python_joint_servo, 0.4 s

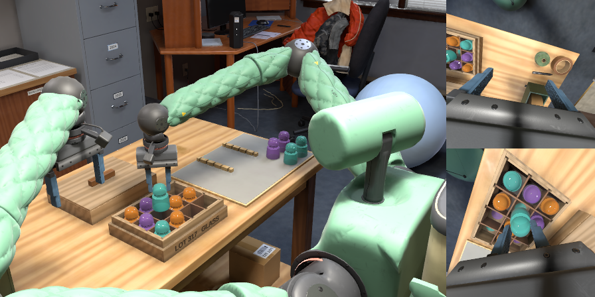R joints 121 33 -111 111 -68 78 -62, 688 -50 150, 1 0 -100, 73 68 0, 40. L joints 127 57 -98 116 118 -103 60, 610 278 326, 0 0 -100, 0 100 0, 110. Torso joints 492. Base. Camera -214 875 883, 53 -73 -43, -81 -58 -2
right.servo_j([2.104, 0.570, -1.937, 1.935, -1.187, 1.366, -1.074])
right.gripper.move(0.040)
left.servo_j([2.222, 1.002, -1.704, 2.018, 2.063, -1.791, 1.048])
left.gripper.move(0.110)
torso.move(0.492)
base.move(0.000, 0.000, 0.000)

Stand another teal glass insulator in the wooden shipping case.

right.servo_j([2.084, 0.569, -1.945, 1.944, -1.209, 1.349, -1.064])
right.gripper.move(0.000)
